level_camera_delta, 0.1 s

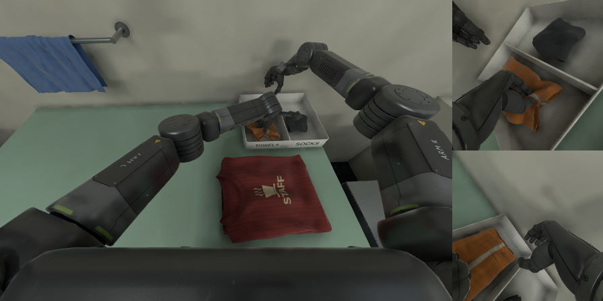R 213 432 630, -3 100 5, -47 -6 88, 45, tips 15 17 124, 21 77 126, 4 77 125, -13 78 122, -28 80 109. L 183 543 476, -3 100 -8, -33 -9 -94, 2, tips 17 -41 123, 20 -58 125, 3 -56 125, -13 -51 122, -28 -53 109. Base. Head 0 54. Camera 574, 0 84 55, 100 0 0

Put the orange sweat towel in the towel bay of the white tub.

R499500500500500500501t500500500i500501500m500500500r500500500l500500500 L499507496511500496498t501475488i500517493m501507496r500500500l500500500 B500500500 E500500
